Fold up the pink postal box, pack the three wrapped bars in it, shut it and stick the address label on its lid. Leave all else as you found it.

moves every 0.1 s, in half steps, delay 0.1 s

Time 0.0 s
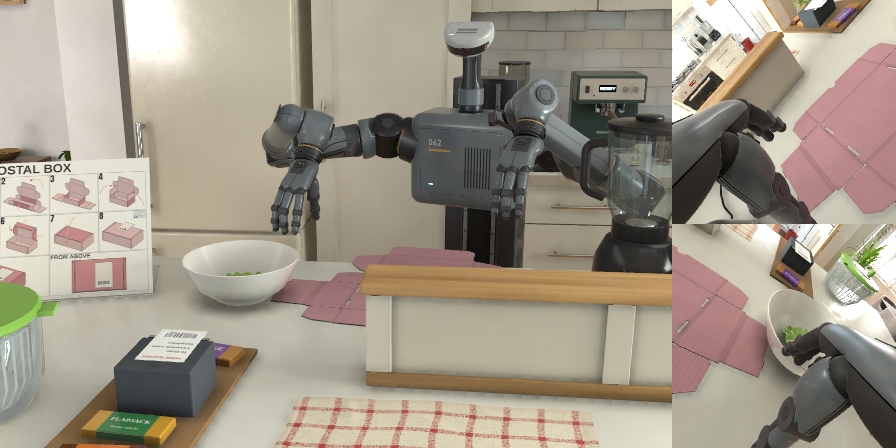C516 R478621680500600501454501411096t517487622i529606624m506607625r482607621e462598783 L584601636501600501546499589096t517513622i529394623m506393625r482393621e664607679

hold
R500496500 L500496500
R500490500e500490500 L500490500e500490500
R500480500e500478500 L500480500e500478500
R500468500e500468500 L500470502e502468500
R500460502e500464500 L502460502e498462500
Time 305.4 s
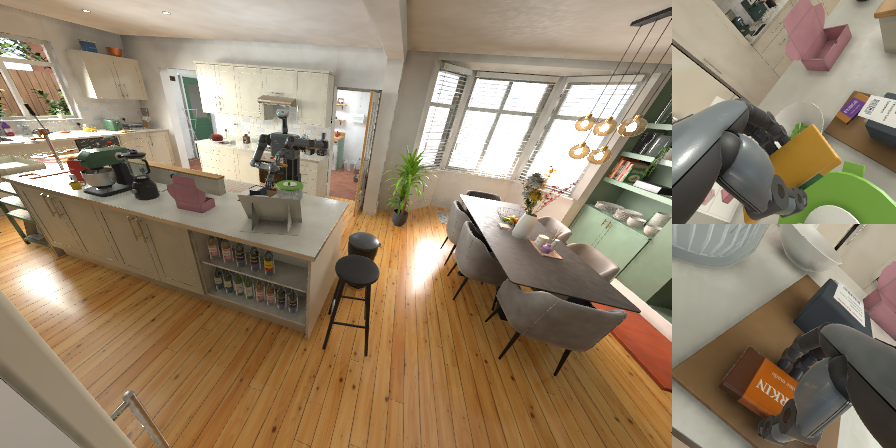C529 R348712806500600500481500402052t517509624i526578624m506578625r485577621e284673887 L388631747500600500564500577049t517486623i526421625m506421624r485422621e477595817

Ri499492499
Rt501516499i499491499m500494499
L500500500i500508499r499502500
hold
Rm500495499 Li500508499r499502500
Li500508499r499502499
Lt501485498i501508499r499502499
Li501508499r499502500
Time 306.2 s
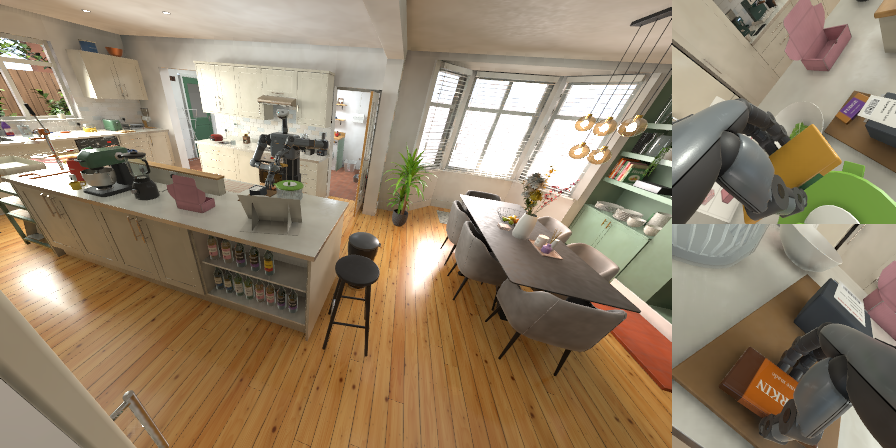C529 R348712806500600500481500402050t517510624i526577624m506577625r485576621e284673888 L388632747500600500564500577049t517486623i526421624m506421624r485422621e477595817

Li501508499r499502500
Li501508499r499502500
Li501508499r499502500
Li501508499r499502500
Li501508499r499502500
R500498500 Li501508500r499502500
R500474500 Li501508500r499502500
R500442500t500516498e499498484 Li501508499r499502500
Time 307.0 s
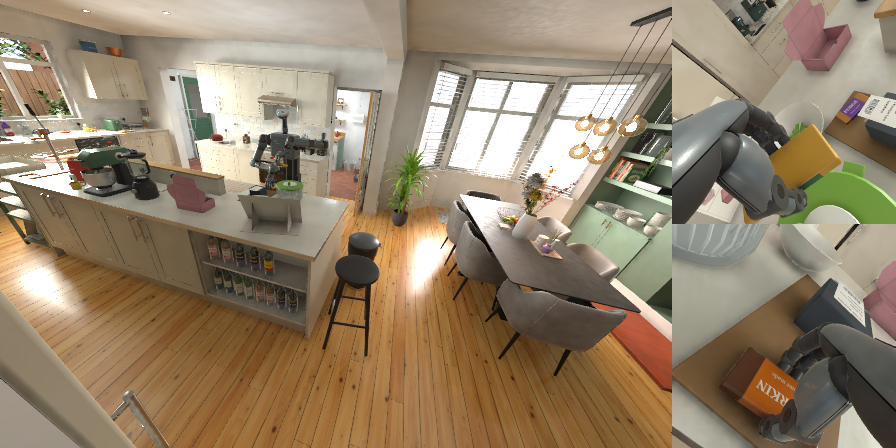C529 R348712806500600500481500402050t517510624i526577624m506577625r485576621e284673887 L388632747500600500564500577049t517486623i527421625m506421624r485422621e477595817

R504412496e505498470 Li501508499r499502500
R507398493e516502459 Li501508499r499502499
R503410484e520502456 Li501508499r499502499
R500434476e518498459 Li501508499r499502500
R498448472e515496461 Li501508499r499501500
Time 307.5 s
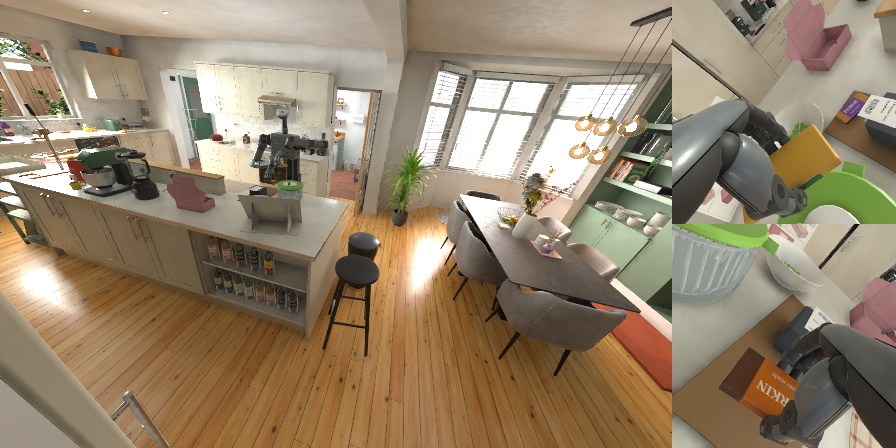C529 R349689803500600500481500402050t516510623i526577624m506577625r485577621e287673877 L388632747500600500564500577049t517486623i526421625m506421624r485422621e477595817

R494450471 Li501508499r499501500
R477444466 Li501508499r499502500
R456436456500498500500 Li501508499r499502500
R438432454500494500500 Li501508499r499502500
R426432455500490500500 Li501508499r499502500
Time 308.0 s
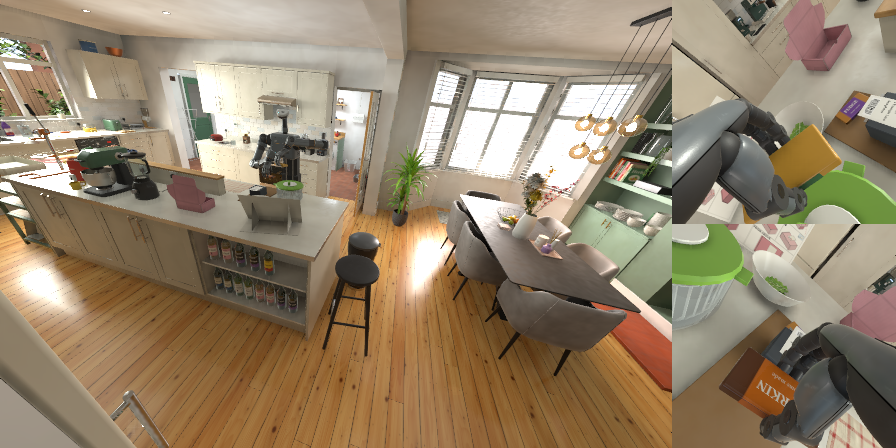C529 R342673792500600500482500402050t516510623i526577624m506577625r485577621e287670868 L388632747500600500564500577049t517486623i526421625m506421624r485422621e477595817

R417434465500486502500 Li501508499r499502500
R414436475498486502500 Li501508499r499502500
R414436478498484500500 Li501508499r499502500
R413436480500484500500e461472491 Lt500485498i501508499r499502500
R414436478500484502500 Li501508499r499502500
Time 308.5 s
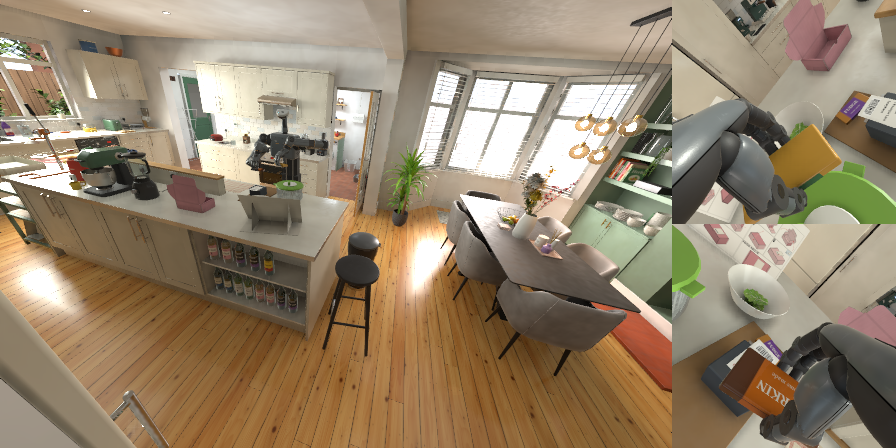C529 R319656784500600500496500400050t516510623i526577624m506577625r485577621e278663864 L388632747500600500564500577049t517486623i526421624m506421624r485422621e477595817

R414436475500484502500 Li501508500r499502499
R414438473500484500500 Li501508500r499502499
R414438473498484500500e453452484 Li501508500r499502499
R416438473498484502500e439436491 Lt501486498i501508499r499502500
R418438475500486502500e440430493 Li501508499r499501500
